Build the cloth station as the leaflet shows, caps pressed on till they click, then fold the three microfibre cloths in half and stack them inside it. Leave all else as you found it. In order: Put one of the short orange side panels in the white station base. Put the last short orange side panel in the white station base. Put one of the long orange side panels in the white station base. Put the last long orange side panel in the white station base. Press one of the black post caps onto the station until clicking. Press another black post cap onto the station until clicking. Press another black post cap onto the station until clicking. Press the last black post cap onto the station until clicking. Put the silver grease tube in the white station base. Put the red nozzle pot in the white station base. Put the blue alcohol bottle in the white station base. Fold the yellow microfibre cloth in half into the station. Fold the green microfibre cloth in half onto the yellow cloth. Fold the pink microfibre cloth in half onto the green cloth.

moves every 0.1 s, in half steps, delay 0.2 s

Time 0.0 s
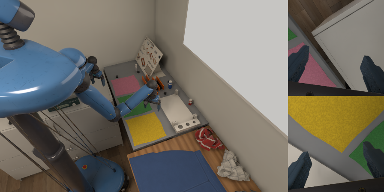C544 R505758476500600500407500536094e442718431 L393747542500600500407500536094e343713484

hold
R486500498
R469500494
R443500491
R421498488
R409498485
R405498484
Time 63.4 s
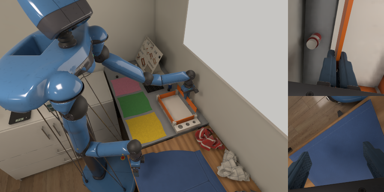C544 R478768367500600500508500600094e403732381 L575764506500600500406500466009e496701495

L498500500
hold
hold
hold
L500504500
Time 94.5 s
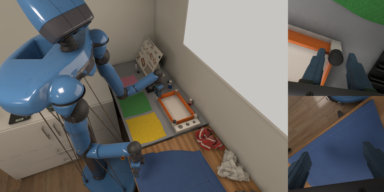C544 R478769367500600500508500600094e403734381 L519771527500600501450500587040e449733495

R508492499499500496500 L499484506500498500500
R516484498499500490500 L498468516500494500500
R527476497500500484500 L494470548500482500500
R532470498499500480500 L492482578498468500500
R536466499497500477500 L492486592498462500500
R536466499497500477500 L490484594500464500500
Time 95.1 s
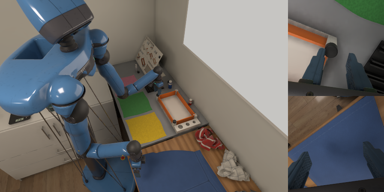C544 R482766367507600500508500600094e404734381 L519766532500600501445500583040e450732497

R537466497499500476500 L486484593502464500500
R535466496499500476500 L483482591502464500500
R535466496499500478500 L471482589500466500500
R535466496497500477500 L460480590500468500500
R535466496497500477500 L455480589502468500500
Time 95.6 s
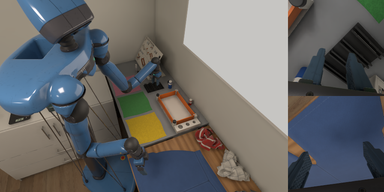C544 R492757366529596498508500600094e404734381 L515762558500600500419500559040e456728509

R534464498499500478500 L453482589502468502500
R537464497499500478500 L451482589500468502500
R537466497497500477500 L453480589500468500500
R535464496497500475500 L453480589502468500500
R534464498499500476500 L451480587502470500500
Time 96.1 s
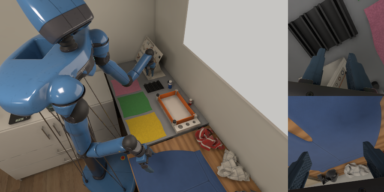C544 R502747365548588496508500600094e405734381 L503757583500600499405500531040e456723523

R534464498499500478500 L451478587502472500500
R535464496499500478500 L451476587502472500500
R535464496497500477500 L451474587500474500500
R535464496497500477500 L449474586500476500500
R532462498499500476500 L449474586502474500500
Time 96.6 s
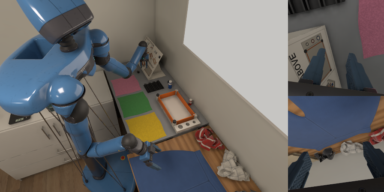C544 R512737365566575495508500600094e406735381 L489751607500600500400500502040e454714538

R531464496499500478500 L452474581502476500500
R527470497498500482500 L460478565502480500500
R518478498498500488500 L472484547502486500500
R510490499499500494500 L487490525500492500500
R504498499
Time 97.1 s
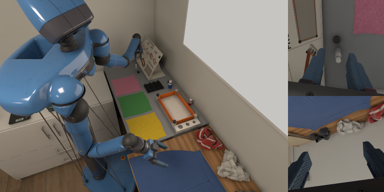C544 R521728364580560494508500600094e407735381 L476745629500600500402500480040e451700554

L500500500
hold
hold
R498506500e498508500 L498508500e500512498
R500520500e498522500 L500520500e500526498
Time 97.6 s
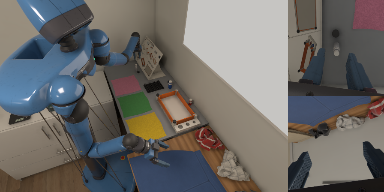C544 R522727364582558493508500600094e407735380 L474744632500600500403500476040e450696557

R500534500e498536500 L500534498e500538498
R500546500e494540501 L502546500e500544498
R500552500e492540501 L500552500e500544498
R500546500e496540501 L500544500e500542498
R500542500e498540500 L500542500e500542498
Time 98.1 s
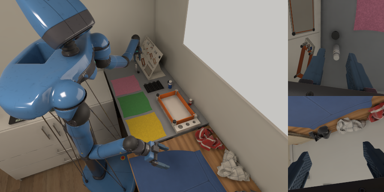C544 R522734364582557493508500600094e407741381 L474751632500600500403500476040e450704557

R500538500e500540500 L500538500e500542500
R500538500e498540500 L500538500e500542500
R500538500e498540500 L500538500e500542500
R500540500e498540500 L500540500e500542500
R500538500e500540500 L498538500e500542500
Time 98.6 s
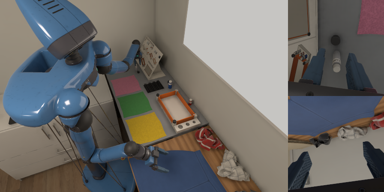C544 R522746364582557493508500600094e406753381 L474763632500600500403500476040e450715557

R500530500e504540500 L498532500e500540500
R500518498e508534499 L500518500e500532500
hold
R500500500
hold
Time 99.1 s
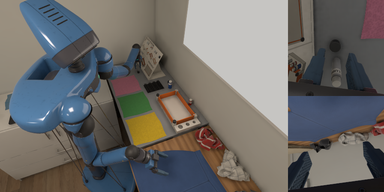C544 R522755364582557493508500600094e407763380 L474773632500600500403500476040e450725557

hold
L500518500
L500536498
L500542498
L502542500
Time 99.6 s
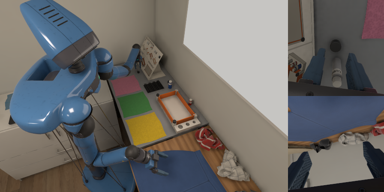C544 R522755364582558493508500600094e407764380 L474774632500600500403500476040e450725557

L500542500
L500538498
L500522498
L500506500
hold
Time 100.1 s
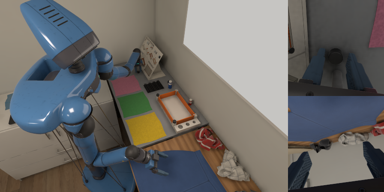C544 R522755364581558493508500600094e407764380 L474785632500600499403499476040e450727556

hold
L500500500500500500460
hold
hold
L500498500
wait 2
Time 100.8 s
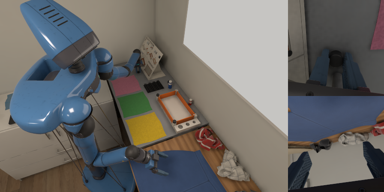C544 R522755364581558493508500600094e407764380 L474786632500600500403500476025e450727556

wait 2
L500480500
L500456498
L501438494
L501430488502502500500
L505442476510512499500
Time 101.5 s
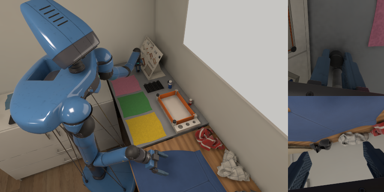C544 R522755364581558493508500600094e407764380 L474782632500600500403500476025e450727556

L508462465518522500500
L512476455520526502500
L514482449520526502500
L514484449522526501500
L514484449522526501500
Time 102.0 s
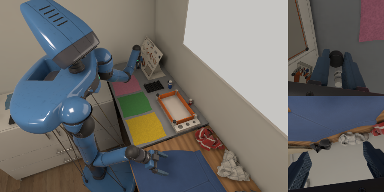C544 R522755364581558493508500600094e407764380 L476768625500599512401502490025e450737547

L517484448520526501500
L521486446520526501500
L532490441514528500500
L542492435506532499500
L551494430504534500500
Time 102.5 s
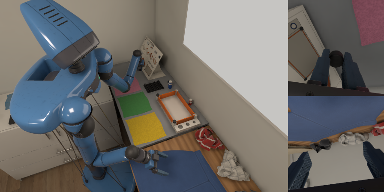C544 R522755364581558493508500600094e407764380 L481763610505595532401501515025e449750530

L555496428502534500500
L558498427502532498500
L560498427500532498500
L563498431498532500500
L567498436498528502500
